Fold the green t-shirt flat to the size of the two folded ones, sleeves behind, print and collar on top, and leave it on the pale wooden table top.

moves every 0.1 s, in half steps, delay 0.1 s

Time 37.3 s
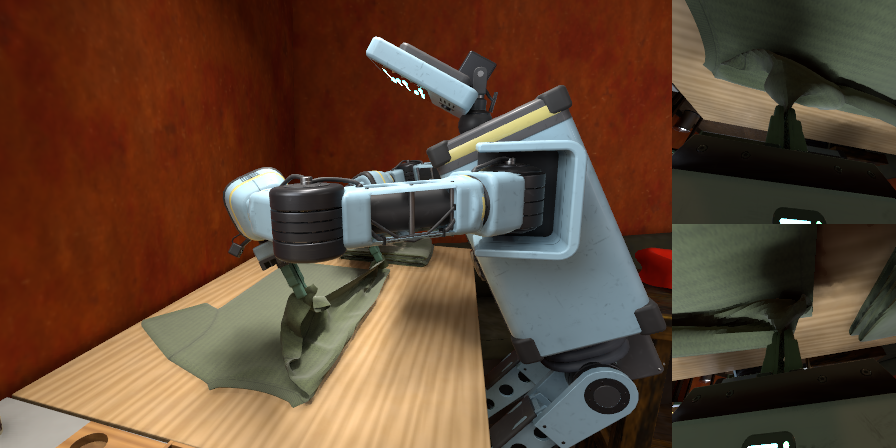C512 R536591538548586484531500595004e568531595 L485575433544589485531501595004e491524369

R525490491 L553468481500500497500
R527494491 L557474479499500494500
R529498489 L560480478e515488471
R527500491 L561488477498500496500
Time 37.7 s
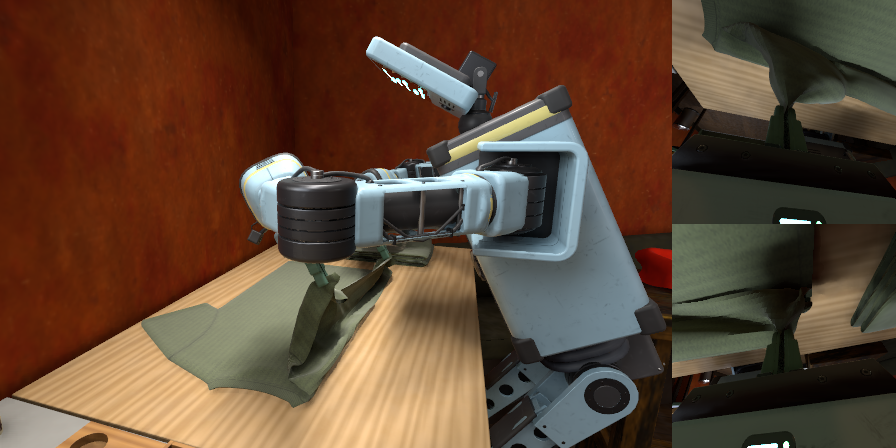C512 R542589536548586484531500595004e570530597 L497568429545588485531500595004e494522362

R527502491 L562496480499500494500
R529506489 L560504478498500493500
R527510491498500499500 L556514480498500493500
R526512492498500496500 L554520483498500493500
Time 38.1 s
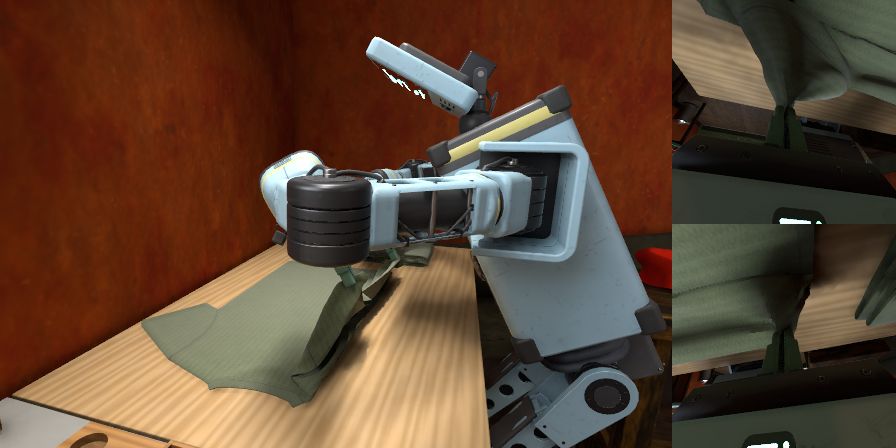C512 R548590533548586484531500595004e573531598 L510568424548586484531500595004e497523357

R525512494 L549524483498500493500
R523514493500500497500 L545526484498500493500
R522514492500500497500 L541528486498500493500
R518514494500500497500 L538528487498500493500
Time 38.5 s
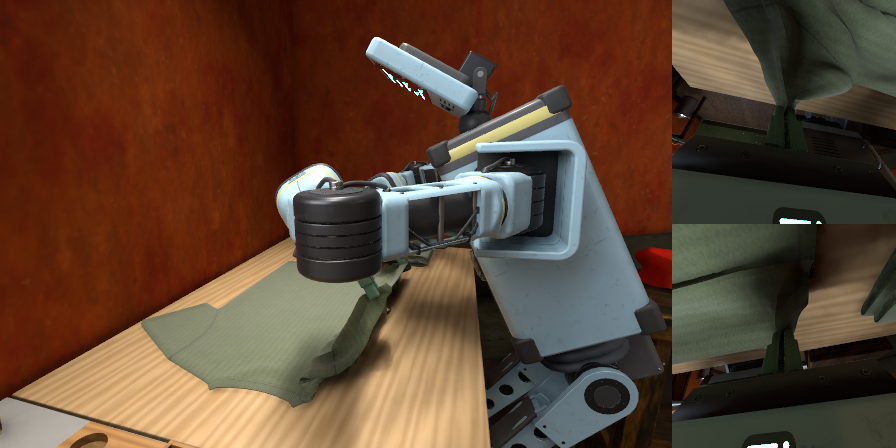C512 R553593532550585484531500595004e575533598 L521573421552583483531500595004e500526354

R516512495500500497500 L531526489e507506491
R514510495 L527524491500500497500
R512510497498500499500 L523520493500500497500
R510508497 L519516495498500496500
